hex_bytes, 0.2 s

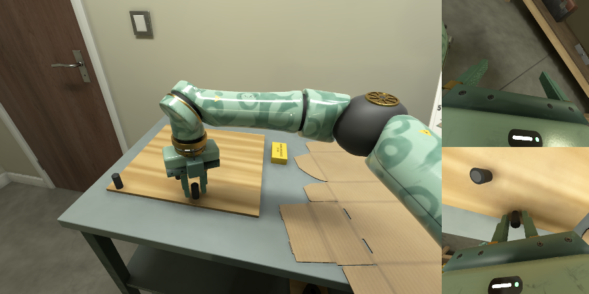R -61 353 337, 0 100 0, 95 0 31, 28. L -285 855 -418, 29 51 -81, -82 -31 -48, 110. Base. Head -14 34. Camera 1238, 0 56 83, 100 0 0

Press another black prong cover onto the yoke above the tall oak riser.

7F7800802800800800BDB800800800800800800000800800800800800
